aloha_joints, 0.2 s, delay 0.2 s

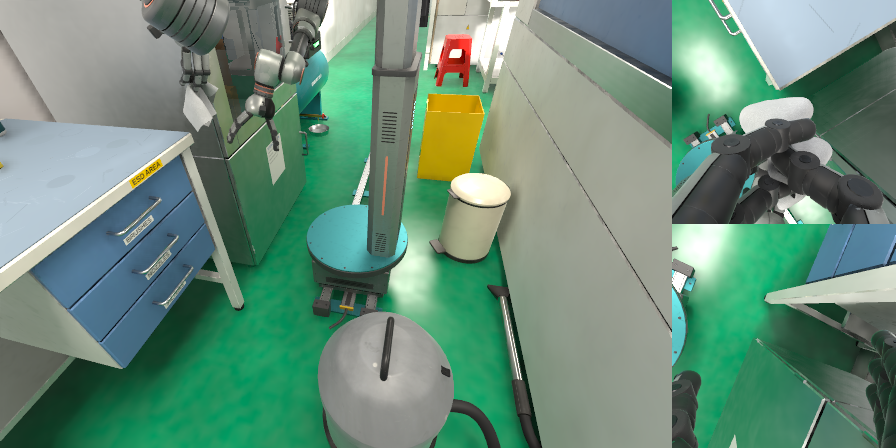R joints 24 1 -104 77 4 -56 73, 312 151 717, 25 31 -91, 79 48 38, 126, tips 0 -75 145, 23 74 147, 0 74 147, -23 74 147. L joints 13 43 -36 123 -150 100 14, 394 252 924, 20 12 -97, 83 -54 10, 0, tips 0 0 140, 23 13 140, 0 -12 150, -23 10 140. Torso joints 869. Base. Camera -228 1009 1165, 23 -73 -64, -96 -27 -4
[0.232, 0.744, -0.627, 2.150, -2.619, 1.752, 0.237, 0.00, 0.000, 0.000, 0.140, 0.023, 0.013, 0.140, 0.000, -0.012, 0.150, -0.023, 0.010, 0.140, 0.424, 0.023, -1.818, 1.339, 0.071, -0.972, 1.278, 1.00, 0.000, -0.075, 0.145, 0.023, 0.074, 0.147, 0.000, 0.074, 0.147, -0.023, 0.074, 0.147, 0.869, 0.000, 0.000, 0.000]

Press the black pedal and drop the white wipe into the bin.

[0.251, 0.745, -0.663, 2.156, -2.616, 1.753, 0.278, 0.00, 0.000, -0.014, 0.131, 0.023, 0.012, 0.140, 0.000, 0.013, 0.139, -0.023, 0.009, 0.140, 0.419, 0.020, -1.817, 1.329, 0.058, -0.966, 1.287, 1.00, 0.000, -0.075, 0.145, 0.023, 0.074, 0.147, 0.000, 0.074, 0.147, -0.023, 0.074, 0.147, 0.869, 0.000, 0.000, 0.000]
